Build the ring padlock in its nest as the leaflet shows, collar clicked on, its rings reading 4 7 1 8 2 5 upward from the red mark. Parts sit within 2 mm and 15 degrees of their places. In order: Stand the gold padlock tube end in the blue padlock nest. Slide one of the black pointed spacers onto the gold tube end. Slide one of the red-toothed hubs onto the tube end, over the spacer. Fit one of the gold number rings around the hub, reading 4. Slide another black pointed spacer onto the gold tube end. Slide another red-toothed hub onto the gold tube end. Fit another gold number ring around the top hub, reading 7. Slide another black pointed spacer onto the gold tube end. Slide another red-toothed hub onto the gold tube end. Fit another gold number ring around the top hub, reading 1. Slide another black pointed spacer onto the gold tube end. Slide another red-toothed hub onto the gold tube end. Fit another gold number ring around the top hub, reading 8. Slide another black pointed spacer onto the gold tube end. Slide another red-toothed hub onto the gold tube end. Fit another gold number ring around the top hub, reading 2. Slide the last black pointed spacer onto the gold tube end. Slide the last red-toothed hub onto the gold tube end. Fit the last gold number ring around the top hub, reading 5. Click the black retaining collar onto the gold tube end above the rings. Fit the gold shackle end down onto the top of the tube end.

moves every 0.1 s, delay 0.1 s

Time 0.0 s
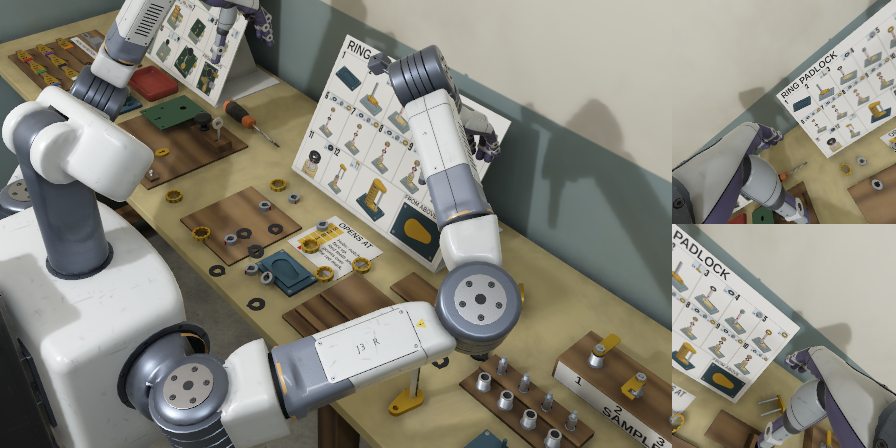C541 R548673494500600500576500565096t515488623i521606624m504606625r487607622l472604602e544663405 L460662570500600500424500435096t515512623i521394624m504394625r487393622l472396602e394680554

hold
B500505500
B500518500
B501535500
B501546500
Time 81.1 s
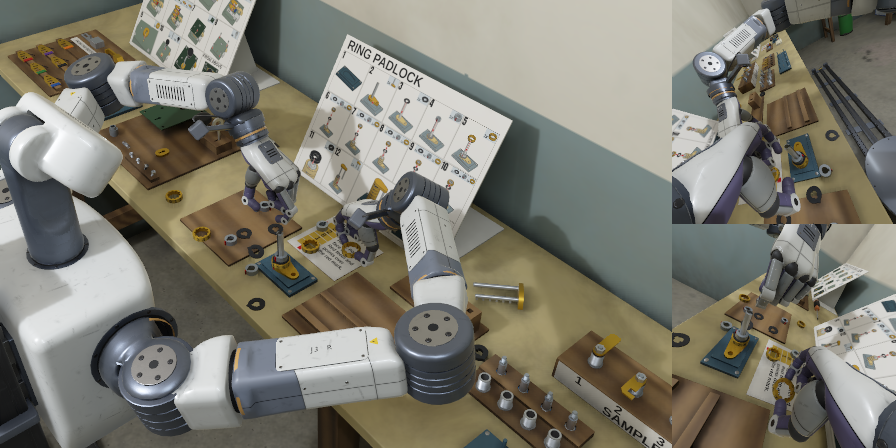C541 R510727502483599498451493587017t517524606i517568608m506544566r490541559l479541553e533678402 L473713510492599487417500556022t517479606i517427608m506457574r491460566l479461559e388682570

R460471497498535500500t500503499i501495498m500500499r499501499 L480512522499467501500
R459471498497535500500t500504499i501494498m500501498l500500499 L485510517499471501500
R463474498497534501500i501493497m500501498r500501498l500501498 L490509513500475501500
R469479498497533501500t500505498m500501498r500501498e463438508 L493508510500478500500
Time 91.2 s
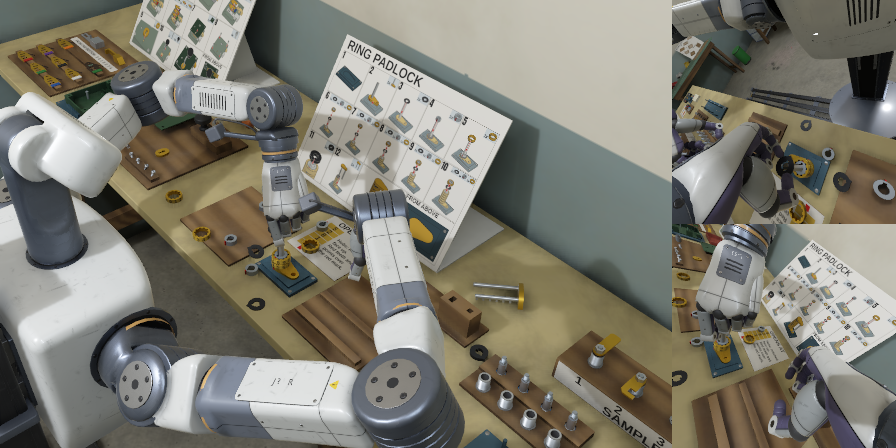C541 R513710476485599503522500598019t517523607i517571608m506544574r491540566l478539560e521661368 L479715501504599517489484598014t517474607i517434608m506456564r490458557l478459552e414682562

L501503501498500503500
L501503500496500505500
L501504500494500507500
L501504500493500508500e505505498
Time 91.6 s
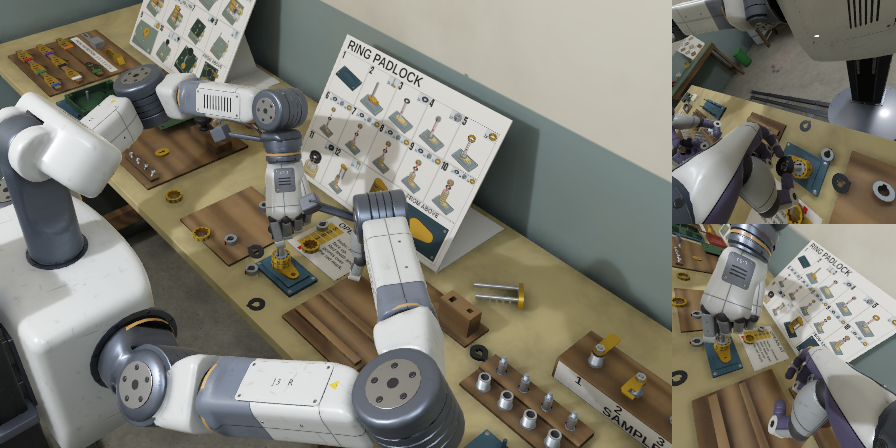C541 R513710476485599503522500598019t517523607i517571608m506544574r491540566l478539560e521661368 L480716501499599512490488599014t517474607i517434608m506456564r490458557l478459552e415684562

L500503500495500506500
hold
L500500500
hold
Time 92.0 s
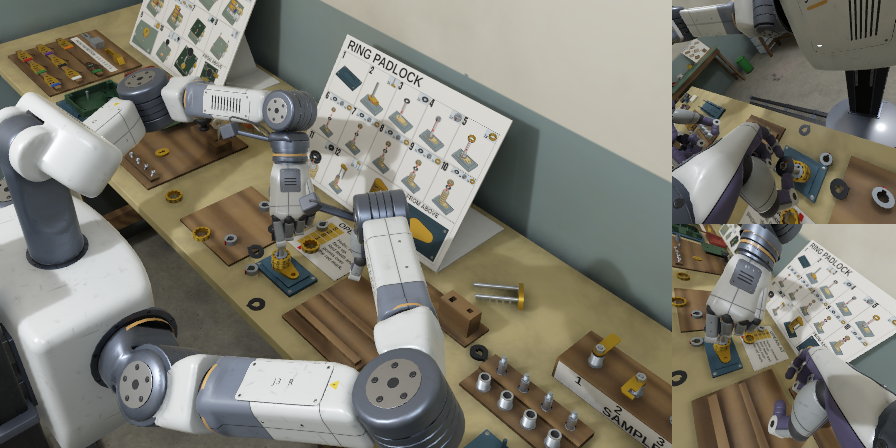C541 R513710476485599503522500598019t517523607i517571608m506544574r491540566l478539560e521661368 L480717501493599508491492599014t517474607i518434608m506456564r490458557l478459552e416685561

hold
L500504501495499503500
L500508501490499506500
L500514502489499507500
L500516501493499504500
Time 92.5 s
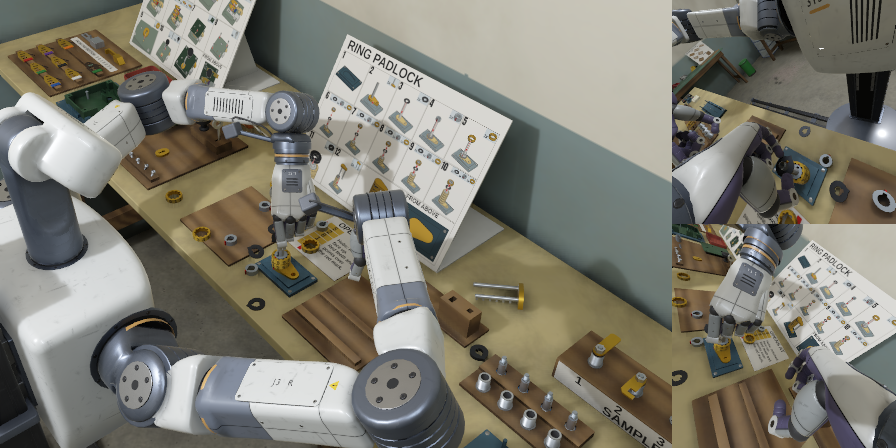C541 R513710476485599503522500598019t517523607i517571608m506544574r491540566l478539560e521661368 L479719501488599499490499600014t517474607i517434608m506456564r490458557l478459552e416690562

L500517500
L500517500
L500515500t500497498i501505499
L500513500i500503499
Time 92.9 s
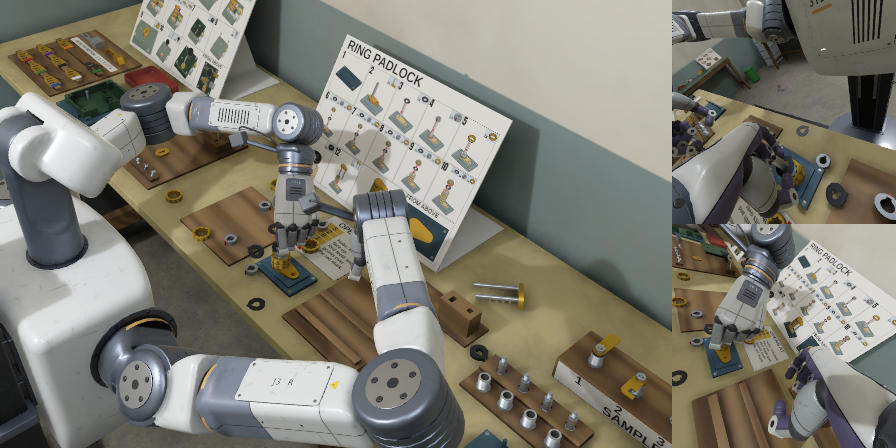C541 R513710476485599503522500598019t517523607i517571608m506544574r491540566l478539560e521661368 L479726501486599495489503599014t517474607i518434608m506456564r490458557l478459552e416694562

Lt500499500i500501500
Lt500501500i500499499
Lt500504501i500497500
Lt499506501i499495500
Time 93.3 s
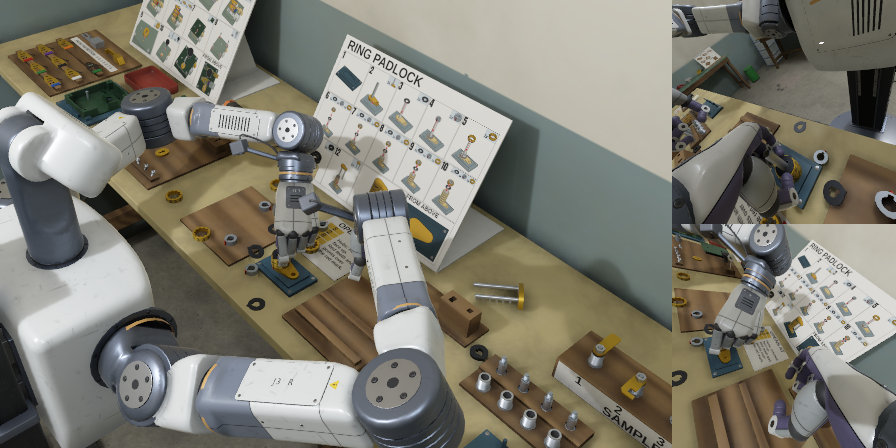C541 R513710476485599503522500598019t517523607i517571608m506544574r491540566l478539560e521661368 L479728501486599495489503599014t517474607i517433608m506456564r490458557l478459552e415695562

Lt499507500i499493500m500501504r500501504l500500502
Lm500500506r500501503l500501502
Lt500501499m500500506r500503504l501503504
Lm500500506r500501505l501502503
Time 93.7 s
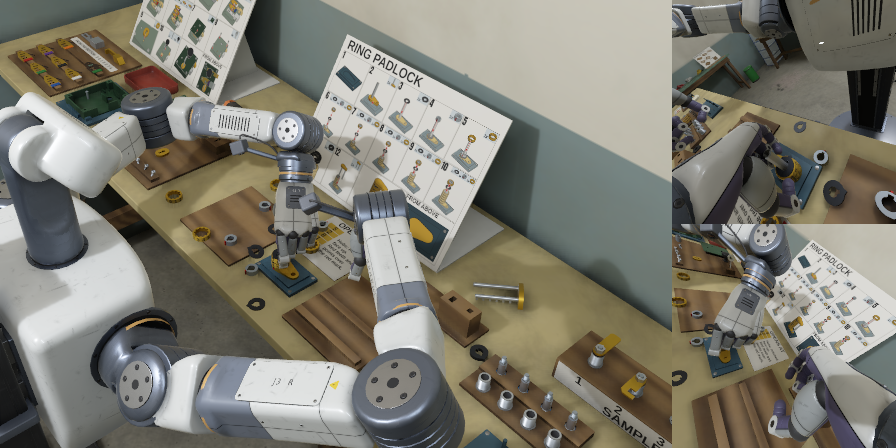C541 R513710476485599503522500598019t517523607i517571608m506544574r491540566l478539560e521661368 L479728501486599496489503599024t516481607i516427608m506456568r490459560l478459554e415695562

Ll501501503
L500498500r500499503l500500502
L500489500l500500502e501492500
L500477500t500502500i500498499r500500501e502486499
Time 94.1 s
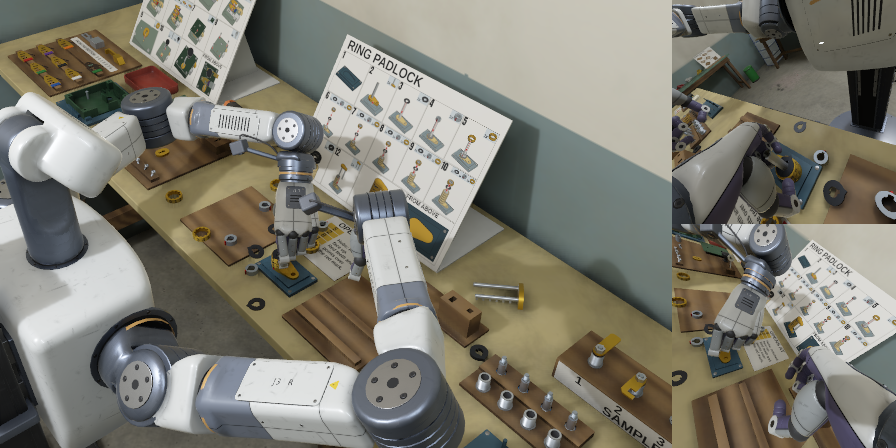C541 R513710476485599503522500598019t517523607i517571608m506544574r491540566l478539560e521661368 L479728501486599495489503599024t517480606i516426608m506456574r490460565l479461558e416694562

L500464500r500500501l500500501e503480498
R499499500 L498459501500499501500i500499500l500500501e502480498
R495492504e497493504 L493465506500495501500e492482504
R488486509e497485509 L486478513500490500500e478489510
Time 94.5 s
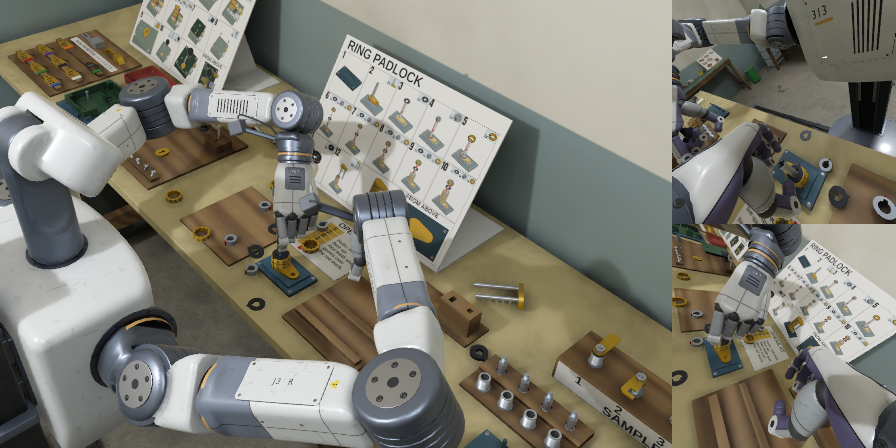C541 R512710476485599503522500598019t517523607i517571608m506544574r491540566l478539560e520660369 L479714501486599495488503599027t517482606i516424607m506456574r490460566l479461559e415687562

R476490518500498500500e499481519 L477493523500482500500e457496518
R465500526500495500500e501480530 L468505531500476500500e440502522
R455509533500494500500e501476542 L460512538500469501500e423506522
R449513537500494500500e498473552 L455514543500465501500e410507516
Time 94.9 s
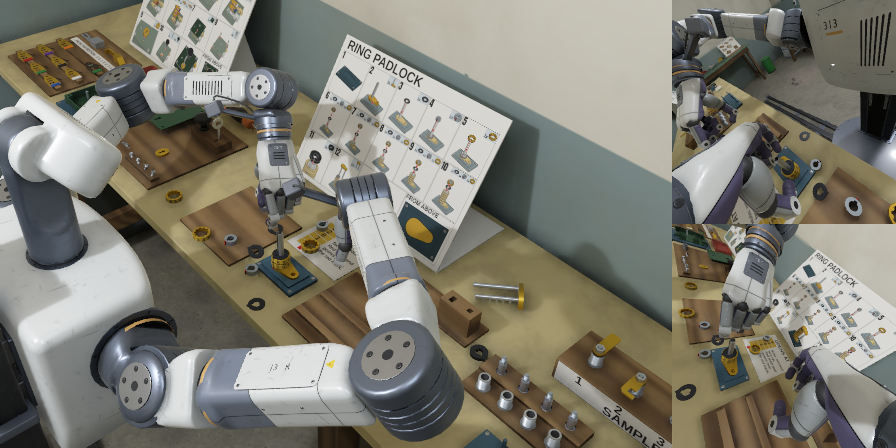C541 R502707484485599503518500598019t517523607i517571608m506544574r491540566l478539560e520652380 L469712510487599492463503593027t517482606i516424608m506456574r490460566l478461559e394687570

R445515539500494500500e494472559 L451515545500462500500e404507507
R444515540500494500500e489474564 L450516545501461501500e403507496
R443515541500494500500e485477566 L450515545501461501500e406507485
R444515541501494501500e480481567 L451515546500462501500e411507476
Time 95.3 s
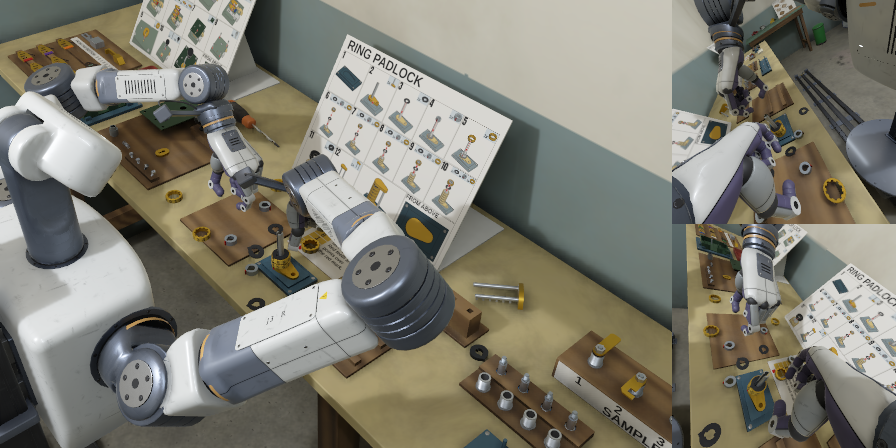C541 R481713499485599501510500600019t517523607i517571608m506544574r491540566l478539560e516641404 L451718527492599487422501563027t517482606i516424608m506456574r490460566l478461559e357690569

R446516539501493501500e477486565 L451515546500462501500
R450518536501493500500e477492560 L452515543500464501500
R461524528500495500500e482502551 L460512535500468501500
R473529520e494514541 L470510528500473501500
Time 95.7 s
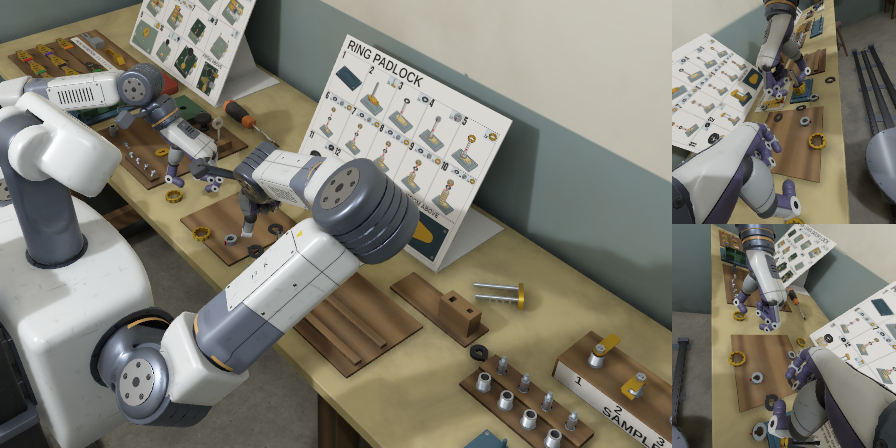C541 R460720514485599500500500600019t517523607i517571608m506544574r491540566l478539560e508638428 L432724544498599484401501517027t517482606i516424608m506456574r490460566l478461559e327692556

R487529510e507524527 L479510520501480501500
R496525504e514526516 L484512516501487501500
R500515501e511518507 L489517510501494501500
L493519506
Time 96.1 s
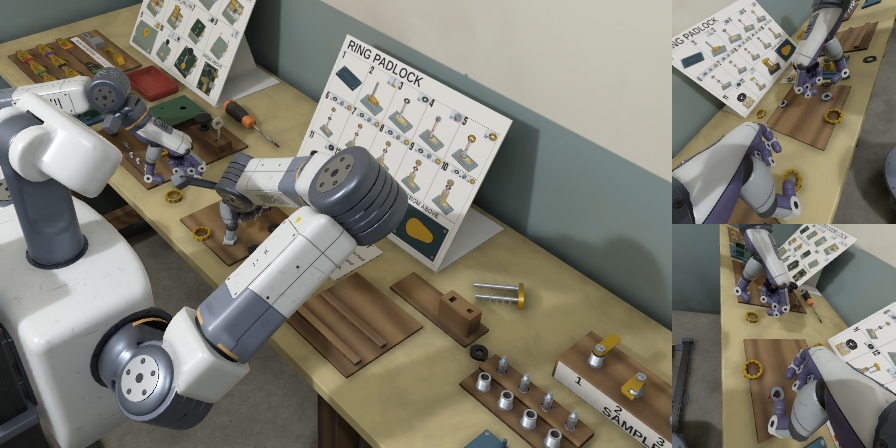C541 R455730518484599499499501600019t517523607i517571608m506544574r491540566l478539560e510645436 L424728552501599484400500493027t517482606i516424608m506456574r490460566l478461559e319693550

L497514502500500500500
hold
hold
hold
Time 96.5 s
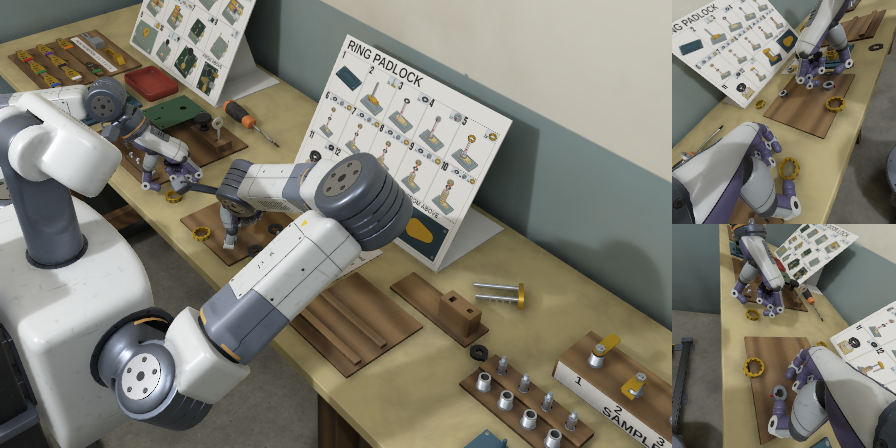C541 R455731518484599500500500600019t517523607i517571608m506544574r491540566l478539560e511647437 L422733553501599484400500491027t517482606i516424608m506456574r490460566l478461559e317693548

L500487500
L500473500
L501459500
L500453501
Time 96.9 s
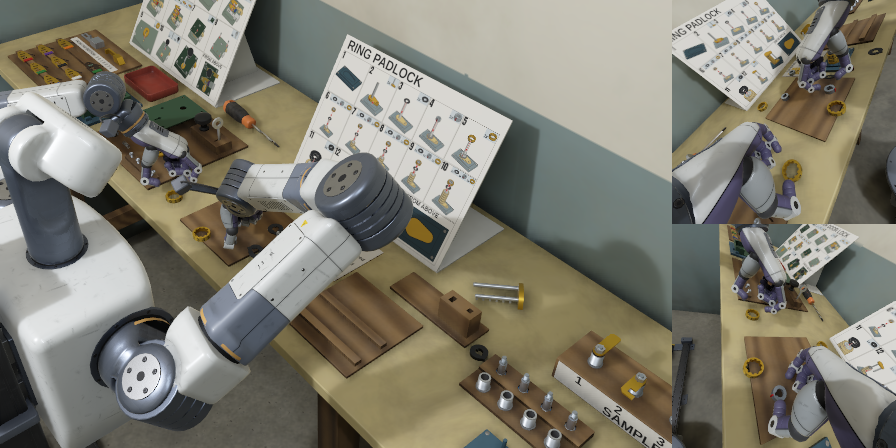C541 R455731518484599500500500600019t517523607i517571608m506544574r491540566l478539560e511647437 L422728553501599484400500491027t517482606i516424608m506456574r490460566l478461559e318693548

L497449505
L491450511
L484455519
L478463527
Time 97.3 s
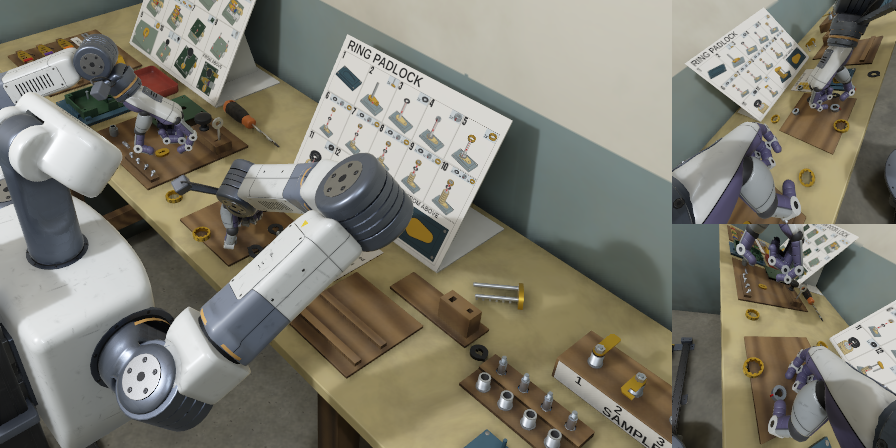C541 R455731518484599500500500600019t517523607i517571608m506544574r491540566l478539560e511647437 L420707556501599485400500491027t517482606i516424608m506456574r490460566l478461559e321692552

L475470530
L476476528
L480482523
L485486518
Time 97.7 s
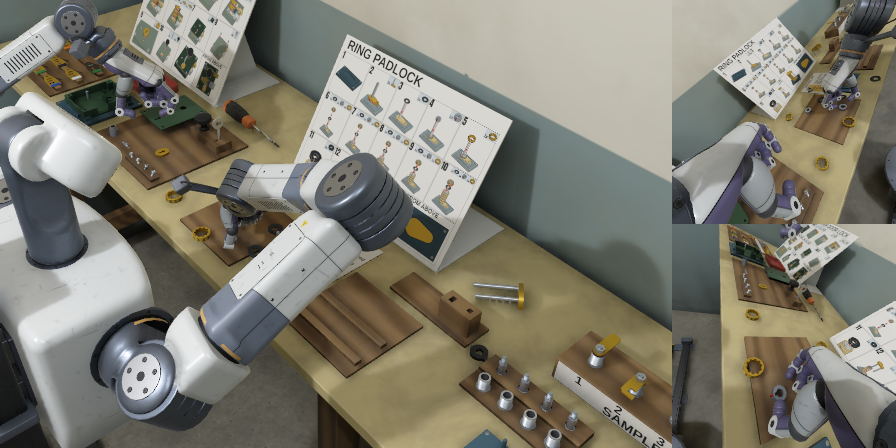C541 R455731518484599500500500600019t517523607i517571608m506544574r491540566l478539560e511647437 L411695567502599484400500491027t517482606i516424608m506456574r490460566l478461559e321691552

L492492511
L497497504
hold
hold
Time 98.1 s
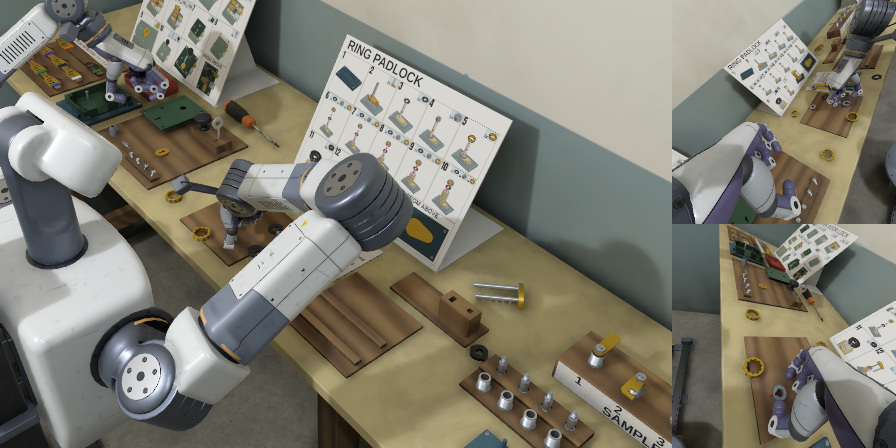C541 R455731518484599500500500600019t517523607i517571608m506544574r491540566l478539560e511647437 L408692570501599484400500491027t517482606i516424608m506456574r490460566l478461559e322691552

hold
L502513499500502500500t501490500i501510500
L503527498500504500500t500498500i500503499r500500499
L503541497500507500500t500498500i500504500r500501500
L503546496500508500500t500499500i500501500r500500501
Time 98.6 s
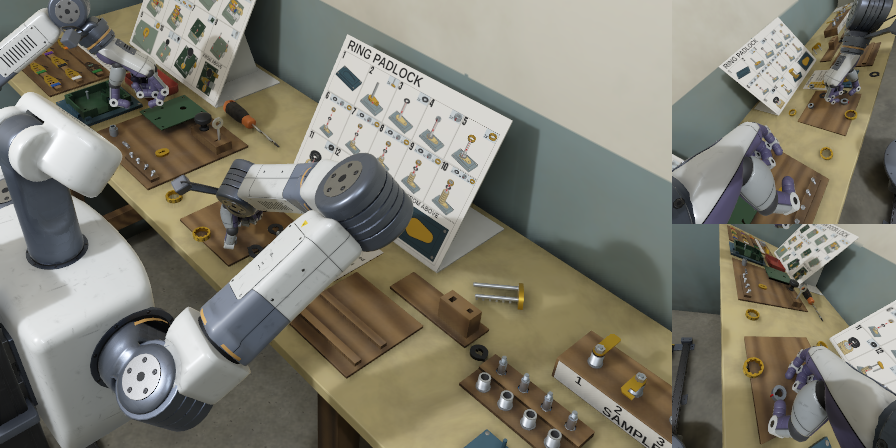C541 R455731518484599500500500600019t517523607i517571608m506544574r491540566l478539560e511647437 L409699570501599484400500495019t517478606i517429607m506456574r490460566l478461559e319692550

L504550496500509500500t500500499i501504499m500500499r500500499l500499499e490504491
L504550496500509500500t500496500i500504500m500500501r500499500l501500500e493504494
Re500501500 L503545498500506500500t500496500i500503500e495504495
L502539498500503500500i500502501r500500501l500500501
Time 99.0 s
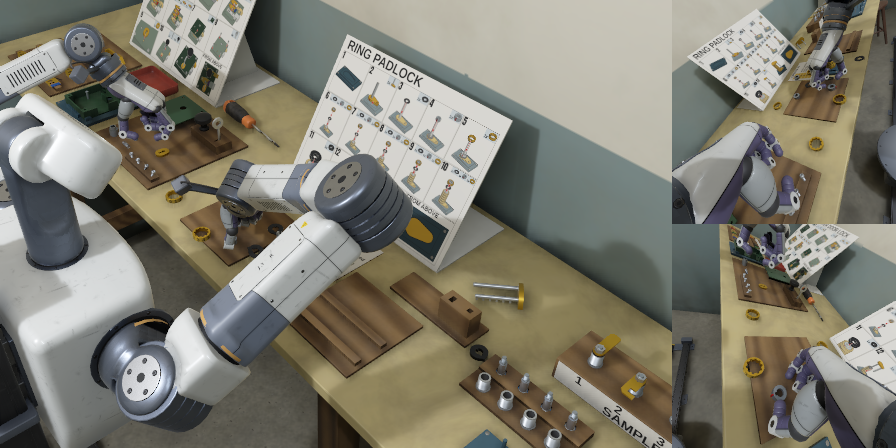C541 R455731518484599500500500600019t517523607i517571608m506544574r491540566l478539560e511647436 L410716569499599484400500505017t517477606i517433607m506456573r490460565l479461559e317693547

L501529499t501497500
L500522499t500500499i500502499m500500499r500500499
L500512500t500499500i500501500m499500500r500500499
Li500502499m500500499l501500499
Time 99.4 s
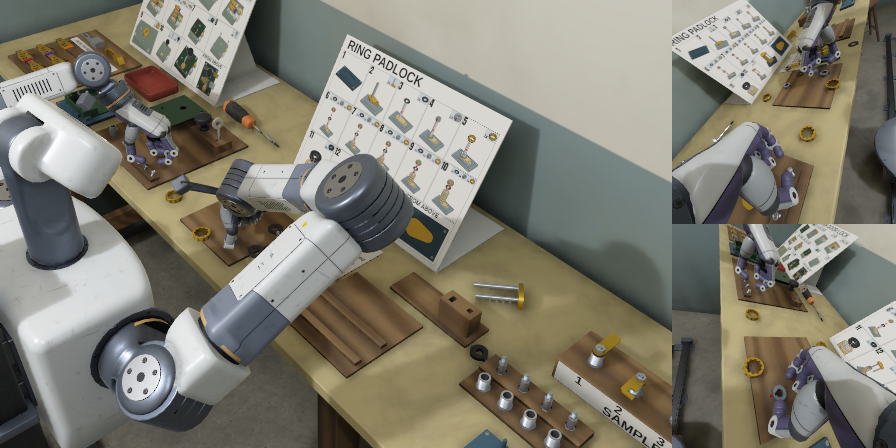C541 R455731518484599500500500600019t517523607i517571608m506544574r491540566l478539560e511647436 L411729568498599484400500508012t517473606i518435607m506457574r490460566l478461560e315693546

Lt500500501i500499500m500500501r500500501l501500500
Lt501500500i500499500
hold
L500502500
L499506500
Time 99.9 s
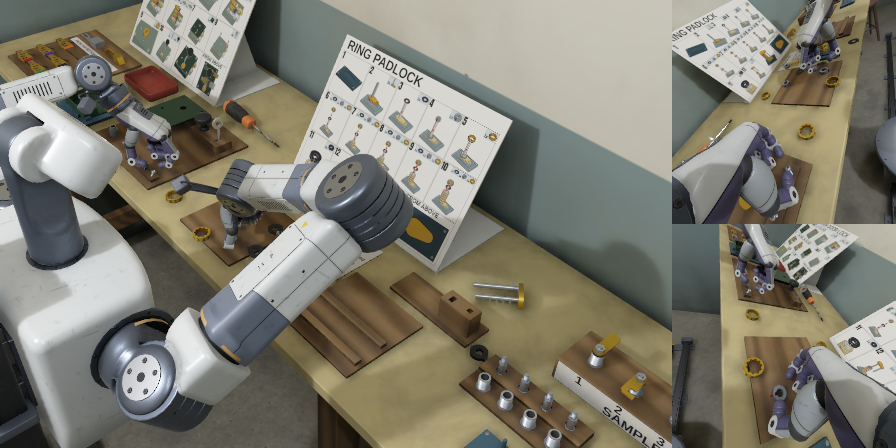C541 R455731518484599500500500600019t517523607i517571608m506544574r491540566l478539560e511647436 L411730568498599484400500508011t518472606i518434607m506457575r490460566l479461560e315693546

L499509500
L499510500
L499508500500501499500
L498506500
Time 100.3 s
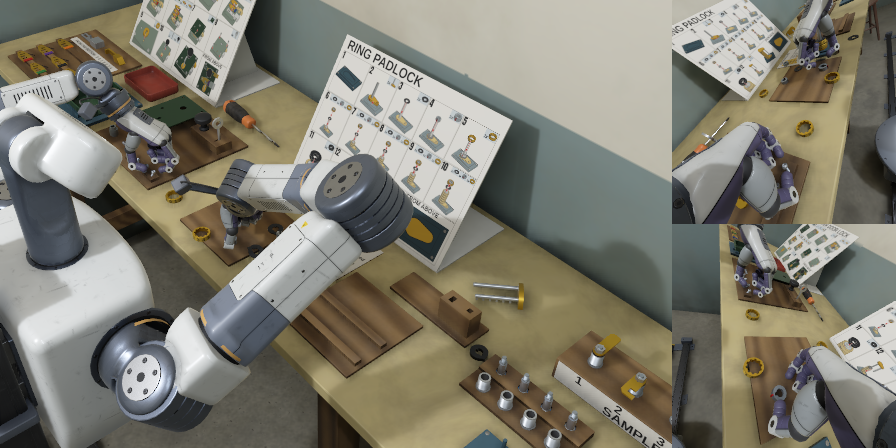C541 R455731518484599500500500600019t517523607i517571608m506544574r491540566l478539560e511647436 L410733568499599484400500508011t518472606i518434607m506457575r490460566l479461560e314693545

L497503501
L497501501
L497500500
L497500500
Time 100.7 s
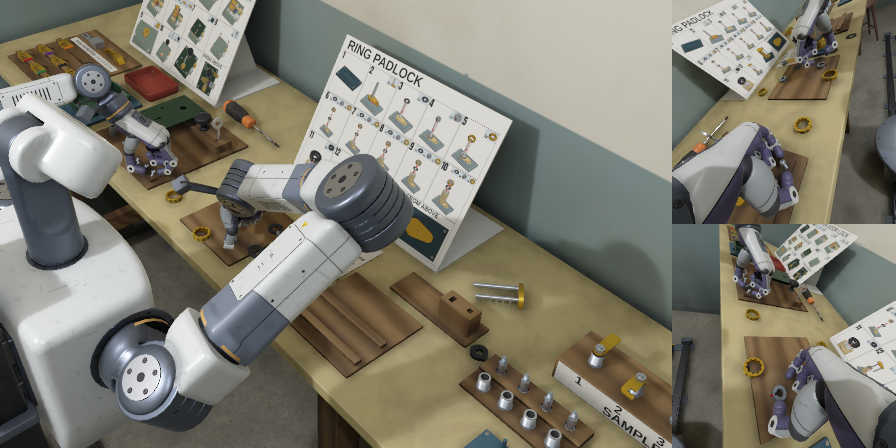C541 R455731518484599500500500600019t517523607i517571608m506544574r491540566l478539560e511647436 L409734568499599484400501509011t518472606i518434607m506457575r490460566l479461560e314693544

L497500500
L497500500
L498500500
hold
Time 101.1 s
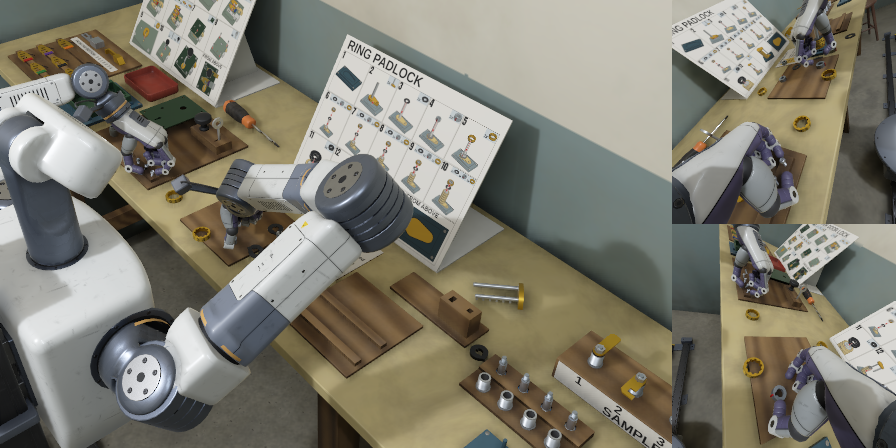C541 R455731518484599500500500600019t517523607i517571608m506544574r491540566l478539560e511647436 L408734568499599484400501509011t518472606i518434607m506457575r490460566l479461560e313693543

hold
L502499500
L504497500
L505493500
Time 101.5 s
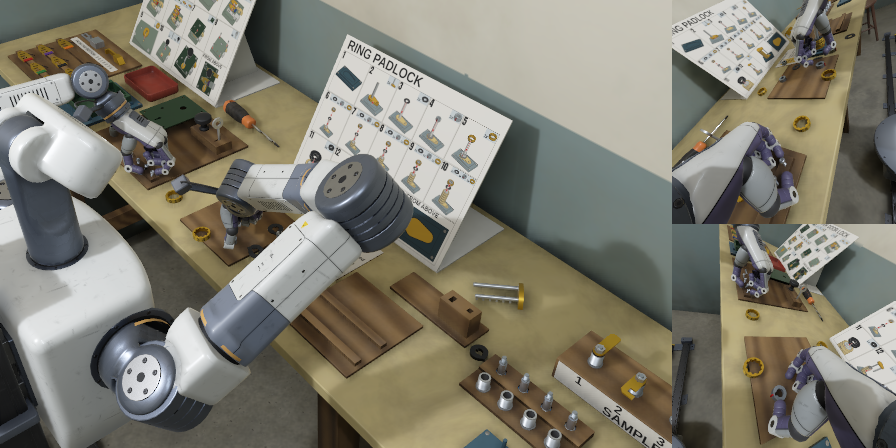C541 R455731518484599500500500600019t517523607i517571608m506544574r491540566l478539560e511647436 L409734568499599484400500509011t518472606i518434607m506457575r490460566l479461560e313693544

L503490502
L498489506
L493492510
L490496514
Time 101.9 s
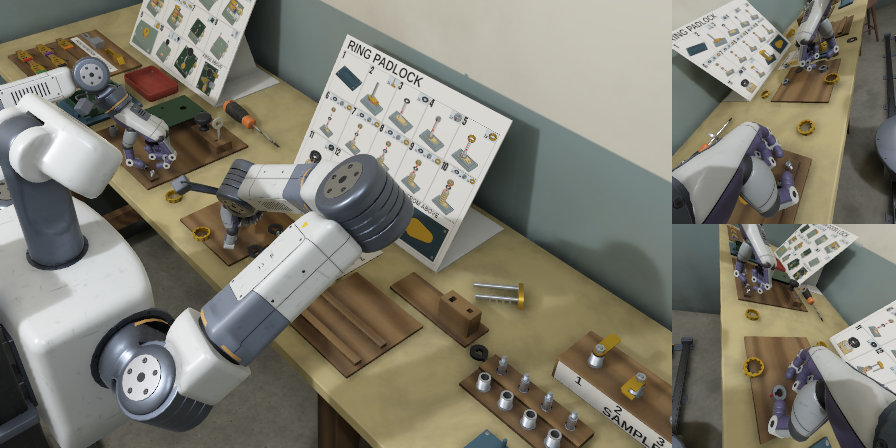C541 R455731518484599500500500600019t517523607i517571608m506544574r491540566l478539560e511647436 L408730570499599484400501509011t518472606i518434607m506457575r490460566l479461560e314693545

L490499513
hold
hold
hold
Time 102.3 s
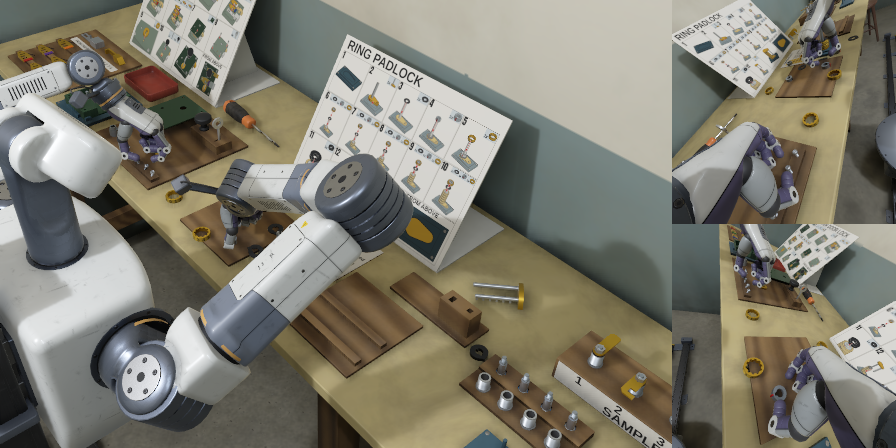C541 R455731518484599500500500600019t517523607i517571608m506544574r491540566l478539560e511647436 L406730574499599484400501509011t518472606i518434607m506457575r490460566l479461560e314693544

L500504500
L500508500500499501500
L500510500
L500509500
L498507500
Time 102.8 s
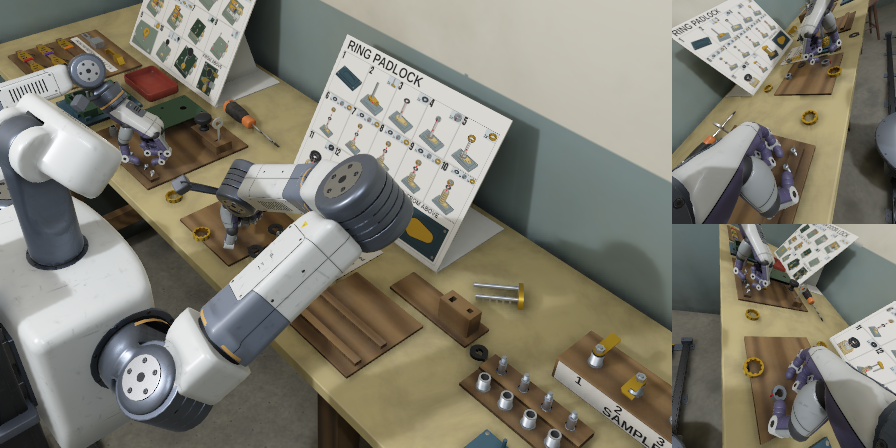C541 R455731518484599500500500600019t517523607i517571608m506544574r491540566l478539560e511647436 L406732574499599484400500508011t518472606i518434607m506457575r490460566l479461560e313693544

L497505500
L497502500
L497501500
L497500501
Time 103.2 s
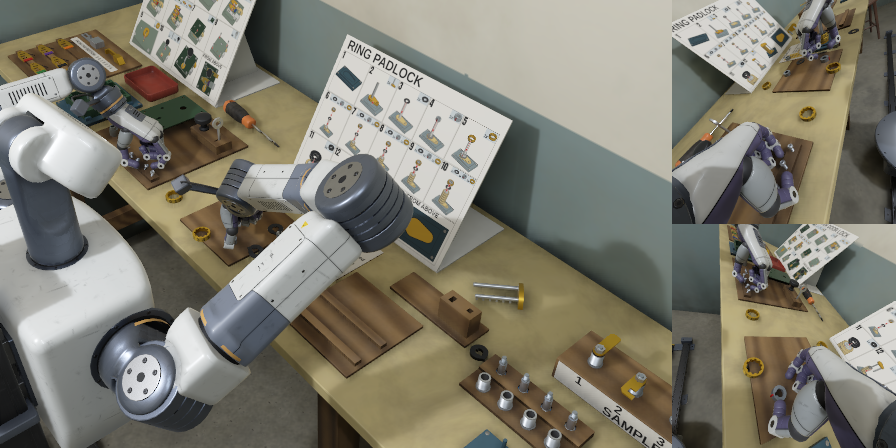C541 R455731518484599500500500600019t517523607i517571608m506544574r491540566l478539560e511647436 L405734574499599484400500508011t518472606i518434607m506457575r490460566l479461560e313693543

L496500501
L497500501
L497500500
hold
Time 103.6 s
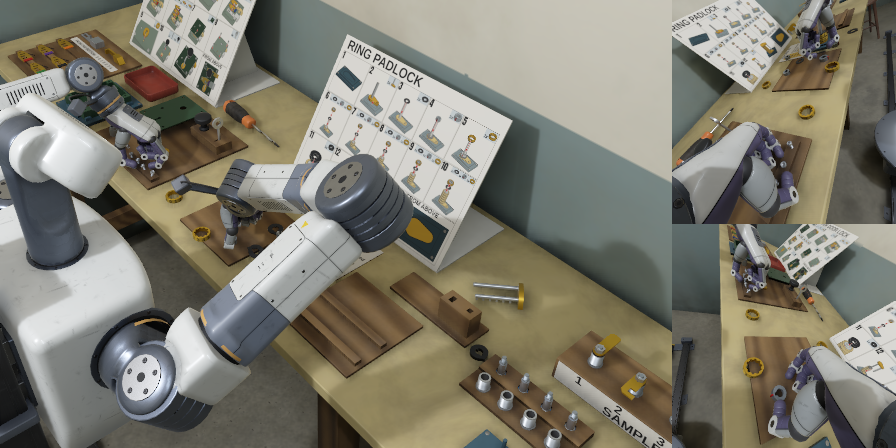C541 R455731518484599500500500600019t517523607i517571608m506544574r491540566l478539560e511647436 L404734574499599484400500508011t518472606i518434607m506457575r490460566l479461560e312693543

L498500500
hold
hold
L501500500
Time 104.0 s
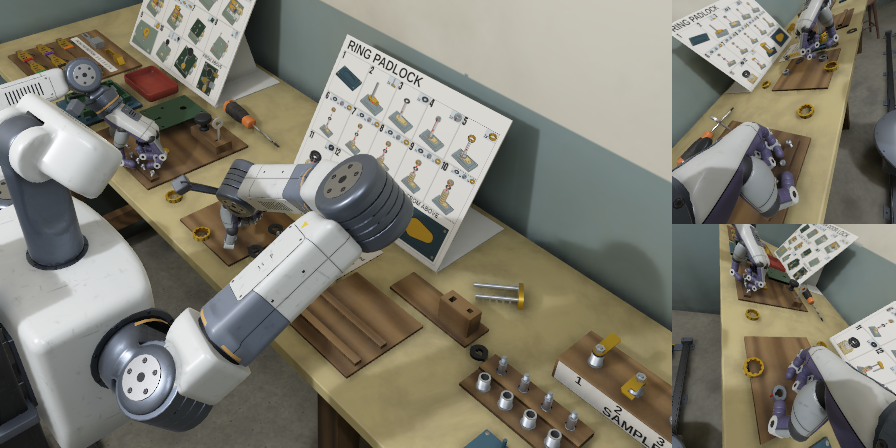C541 R455731518484599500500500600019t517523607i517571608m506544574r491540566l478539560e511647436 L403734574499599484400500508011t518472606i518434607m506457575r490460566l479461560e312693542

L502500500
L504499499
L505497499
L505494499
L504491500
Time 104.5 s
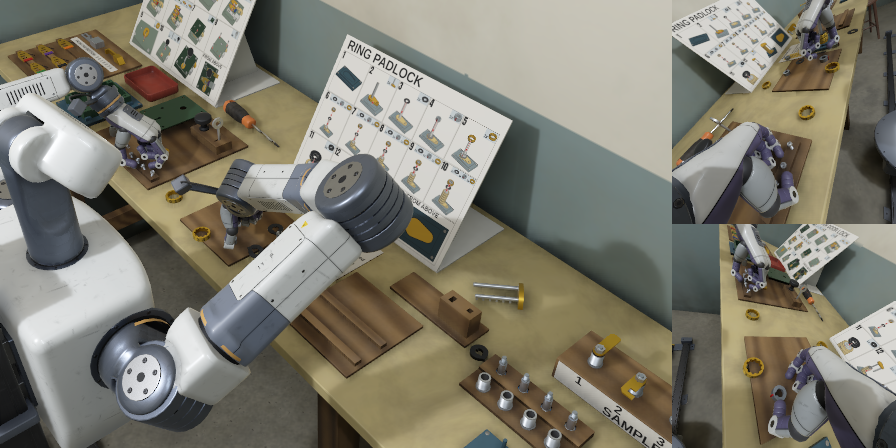C541 R455731518484599500500500600019t517523607i517571608m506544574r491540566l478539560e511647436 L404733574498599484400500508011t518472606i518434607m506457575r490460566l479461560e313693543

L503490500
L503491500
L502495500
hold
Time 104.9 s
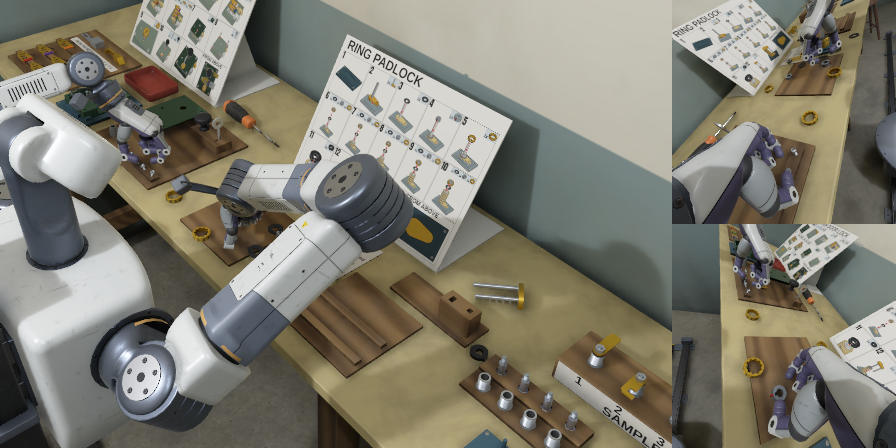C541 R455731518484599500500500600019t517523607i517571608m506544574r491540566l478539560e511647436 L406730574499599484400500508011t518472606i518434607m506457575r490460566l479461560e314693544

hold
L500500500
R500502500
R500505500
R500506500
R500506500
